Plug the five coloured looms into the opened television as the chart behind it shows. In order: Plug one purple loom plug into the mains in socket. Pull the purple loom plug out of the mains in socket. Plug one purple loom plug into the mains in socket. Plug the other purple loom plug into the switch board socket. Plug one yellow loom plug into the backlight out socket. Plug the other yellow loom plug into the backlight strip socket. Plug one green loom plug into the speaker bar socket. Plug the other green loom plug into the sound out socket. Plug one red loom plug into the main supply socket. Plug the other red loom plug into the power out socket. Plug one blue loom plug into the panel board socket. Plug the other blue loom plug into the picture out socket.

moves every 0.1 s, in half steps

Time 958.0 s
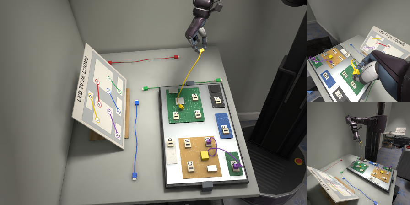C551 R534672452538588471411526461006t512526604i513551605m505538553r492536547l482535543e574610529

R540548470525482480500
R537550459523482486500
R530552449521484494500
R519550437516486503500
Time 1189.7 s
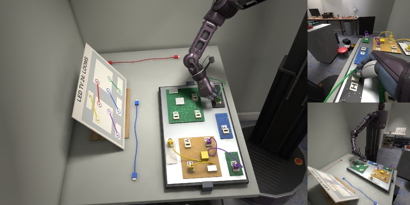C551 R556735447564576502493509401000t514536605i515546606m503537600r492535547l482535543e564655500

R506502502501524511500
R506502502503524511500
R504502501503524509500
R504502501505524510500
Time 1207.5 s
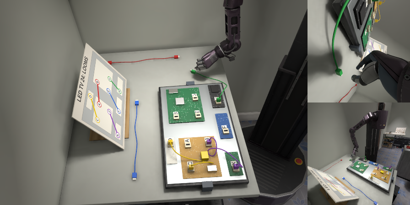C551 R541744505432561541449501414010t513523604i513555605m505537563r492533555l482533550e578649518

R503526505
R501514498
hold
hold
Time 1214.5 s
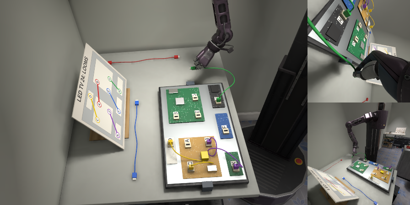C551 R538731489460586531452509413000t513533605i514544606m505538552r492536547l482535543e558628515

R482482451495508463500
R481482452493508462500
R480484454490508464500
R481486452488510465500
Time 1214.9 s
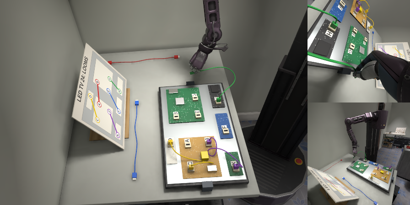C551 R535729479486595527451517415000t513533605i514544606m505538552r492536547l482535543e549619507

R482486455488512465500
R484486457487514467500
R486488458485514468500
R487492459483512468500
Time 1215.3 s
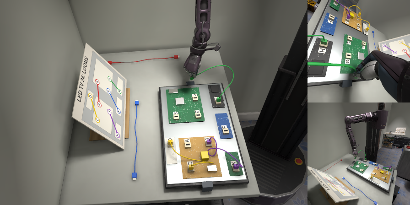C551 R533726471512598518447521418000t513533605i514544606m505538552r492536547l482535543e546616504

R489494461480512469500
R490494464480514469500
R493494469480512469500e525542522
R494494465480510469500e528550519
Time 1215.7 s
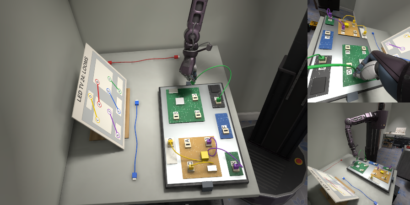C551 R531725463534594502445522419000t513533605i514544606m505538552r492536547l482535543e549621507

R498496466480508469500e524554509
R498496464480508469500e519556499
R500498465480506469500
R502506471485504474500
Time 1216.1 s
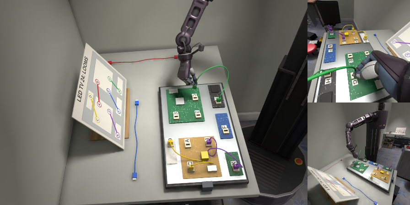C551 R531724456554583488446523419000t513533605i514544606m505538552r492536547l482535543e553632508

R503516476489502480500
R503526484493500488500
R503530490
R503526497
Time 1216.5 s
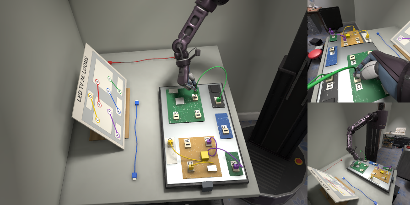C551 R532729453560578484448523418000t513533605i514544606m505538552r492536547l482535543e556643504

R502516499
R500506500
hold
hold
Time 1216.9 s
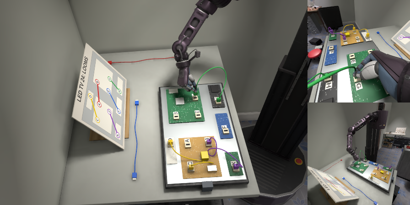C551 R532731453560578484448523418000t513533605i514544606m505538552r492536547l482535543e556645502

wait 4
R502500499
hold
hold
R502498499
hold
hold
hold
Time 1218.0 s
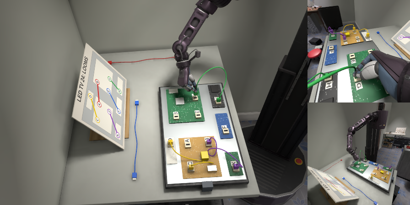C551 R532731453560578484448523418000t513533605i514544606m505538552r492536547l482535543e556645503

R502502501498510499500
R501504502494522498500
R503506503492528500500
R503506503489532501500
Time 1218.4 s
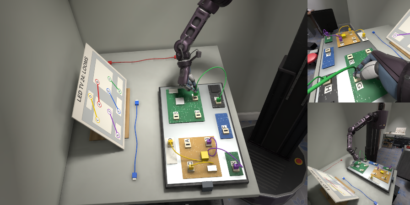C551 R532732454558577474438521424000t513533605i514544606m505538552r492536547l482535543e559645505

R503506503489532501500
R503506503492532500500
R503506503492530500500
R503506503494526500500
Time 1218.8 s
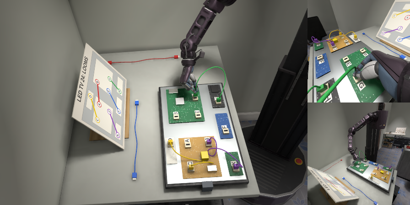C551 R532733454550575457423517439000t513533605i514544606m505538552r492536547l482535543e565648509

R504502501496516501500
hold
R501500498
hold
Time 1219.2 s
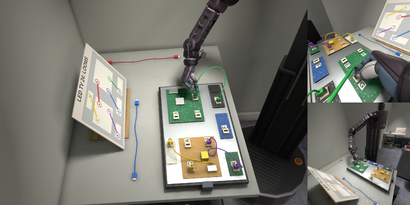C551 R532734454547574452418515444000t513533605i514544606m505538552r492536547l482535543e567649511

hold
hold
hold
hold
R501500496
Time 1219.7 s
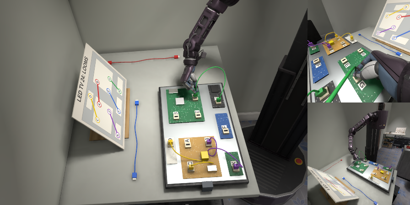C551 R532734454547574452418515444000t513533605i514544606m505538552r492536547l482535543e567649511

R502500494
hold
hold
hold
R501500498
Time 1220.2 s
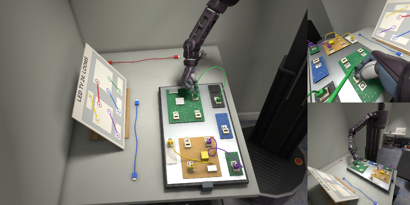C551 R532734454547574452418515444000t513533605i514544606m505538552r492536547l482535543e567649511

R501504498
R502506499
R502506499
R502504499
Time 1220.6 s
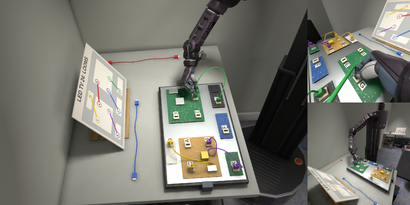C551 R532735454547574452418515444000t513533605i514544606m505538552r492536547l482535543e568650510

R502504499
hold
hold
hold
hold
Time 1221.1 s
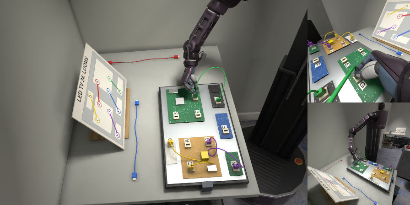C551 R532735454547574452418515444000t513533605i514544606m505538552r492536547l482535543e568650510

hold
R502502499508500507500
R505500497517500513500
R505500497522498517500
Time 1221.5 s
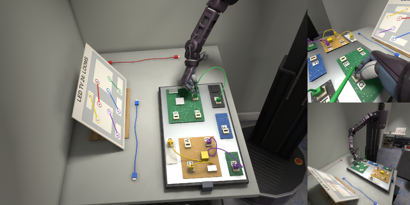C551 R532735454542580457418514445000t513533605i514544606m505538552r492536547l482535543e567648511

R506500495522498517500
R506502495521500519500
R507502496521500519500
R507502496522498517500
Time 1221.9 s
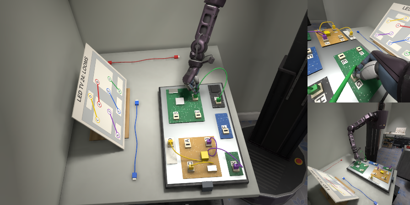C551 R533735454531590470416511446000t513533605i514544606m505538552r492536547l482535543e562641512

R505504497522498517500
R502504499
R502504501507500504500
hold
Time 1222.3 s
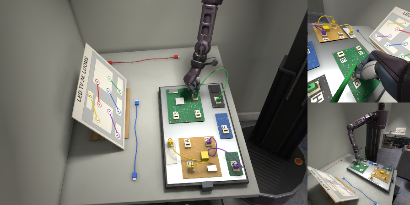C551 R533735454526594478416510447000t513533605i514544606m505538552r492536547l482535543e557637510

hold
hold
R502506501
R502508501
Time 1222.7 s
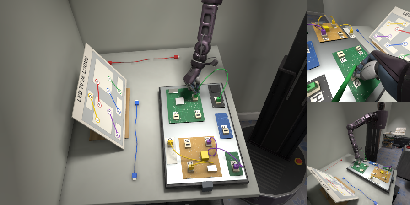C551 R533735454526594478416510447000t513533605i514544606m505538552r492536547l482535543e557637509

R502510501
R502510501
R501512502
hold
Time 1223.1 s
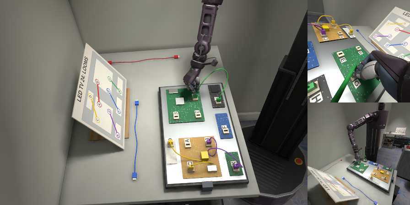C551 R532735454525594477416510446000t513533605i514544606m505538552r492536547l482535543e557637509

hold
hold
hold
hold
hold
